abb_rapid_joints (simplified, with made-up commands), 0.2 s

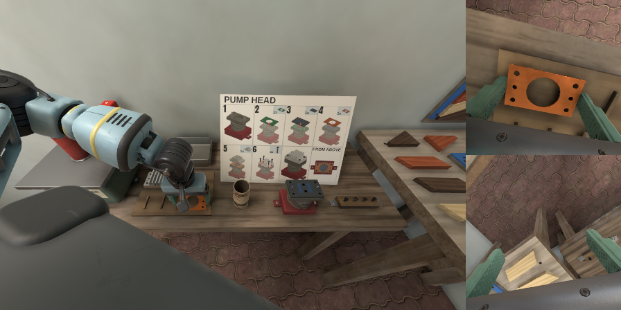R joints 125 80 -72 118 -76 111 -139, 387 -409 1056, 1 1 -100, 0 100 1, 110. L joints 128 57 -125 130 -104 66 -81, 372 258 806, 1 0 -100, -41 91 0, 93. Torso joints 393. Base. Head 24 47. Camera 192 32 1296, 62 28 -73, 41 -91 0
T_ROB_R: MoveAbsJ [125.2,79.7,-72.0,117.8,-76.4,110.8,-139.3], v10, fine, tool0;
T_ROB_R: g_MoveTo 110.0;
T_ROB_L: MoveAbsJ [128.1,57.2,-125.1,130.5,-104.2,66.4,-80.8], v10, fine, tool0;
T_ROB_L: g_MoveTo 93.4;
Set_torso [393.1];
Set_base [0.0,0.0,0.0];
Set_head [24.0,47.0];

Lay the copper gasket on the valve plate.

T_ROB_R: MoveAbsJ [125.3,79.8,-72.0,117.8,-76.4,110.8,-139.3], v10, fine, tool0;
T_ROB_L: MoveAbsJ [129.8,57.8,-124.0,131.4,-102.1,68.0,-81.3], v80, fine, tool0;
T_ROB_L: g_MoveTo 88.6;
